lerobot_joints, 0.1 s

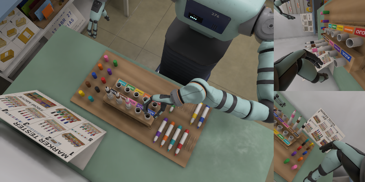R joints 82 123 -53 137 114 -71 65, 397 -339 256, 0 0 -100, 100 0 0, 81, tips 13 -10 103, 18 89 104, 3 90 105. L joints 69 46 -51 113 57 -60 -2, 571 16 154, 74 -2 -67, -6 99 -10, 26, tips 12 -20 105, 18 -59 105, 4 -59 105. Torso joints 187. Base. Camera 747 77 922, -28 -20 -94, -54 84 -2
{"right_j1.pos": 81.5, "right_j2.pos": 122.8, "right_j3.pos": -52.9, "right_j4.pos": 137.1, "right_j5.pos": 114.5, "right_j6.pos": -70.7, "right_j7.pos": 65.5, "right_grip.pos": 100, "right_thumb_x.pos": 12.6, "right_thumb_y.pos": -10.3, "right_thumb_z.pos": 103.3, "right_index_x.pos": 17.8, "right_index_y.pos": 89.0, "right_index_z.pos": 104.3, "right_middle_x.pos": 3.4, "right_middle_y.pos": 89.6, "right_middle_z.pos": 105.3, "left_j1.pos": 69.4, "left_j2.pos": 46.0, "left_j3.pos": -50.7, "left_j4.pos": 112.9, "left_j5.pos": 57.5, "left_j6.pos": -59.8, "left_j7.pos": -1.8, "left_grip.pos": 33, "left_thumb_x.pos": 12.2, "left_thumb_y.pos": -20.0, "left_thumb_z.pos": 105.0, "left_index_x.pos": 18.2, "left_index_y.pos": -59.0, "left_index_z.pos": 105.5, "left_middle_x.pos": 3.7, "left_middle_y.pos": -58.9, "left_middle_z.pos": 105.1, "t1.pos": 186.7, "forward.pos": 0.0, "left.pos": 0.0, "turn_left.pos": 0.0}

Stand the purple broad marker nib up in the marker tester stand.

{"right_j1.pos": 81.5, "right_j2.pos": 122.8, "right_j3.pos": -52.9, "right_j4.pos": 137.1, "right_j5.pos": 114.5, "right_j6.pos": -70.8, "right_j7.pos": 65.5, "right_grip.pos": 100, "right_thumb_x.pos": 12.6, "right_thumb_y.pos": -10.3, "right_thumb_z.pos": 103.3, "right_index_x.pos": 17.8, "right_index_y.pos": 89.0, "right_index_z.pos": 104.3, "right_middle_x.pos": 3.4, "right_middle_y.pos": 89.6, "right_middle_z.pos": 105.3, "left_j1.pos": 71.4, "left_j2.pos": 49.9, "left_j3.pos": -51.8, "left_j4.pos": 107.0, "left_j5.pos": 73.5, "left_j6.pos": -54.7, "left_j7.pos": -9.9, "left_grip.pos": 33, "left_thumb_x.pos": 12.3, "left_thumb_y.pos": -19.8, "left_thumb_z.pos": 105.0, "left_index_x.pos": 18.2, "left_index_y.pos": -59.3, "left_index_z.pos": 104.7, "left_middle_x.pos": 3.3, "left_middle_y.pos": -59.1, "left_middle_z.pos": 105.1, "t1.pos": 186.7, "forward.pos": 0.0, "left.pos": 0.0, "turn_left.pos": 0.0}
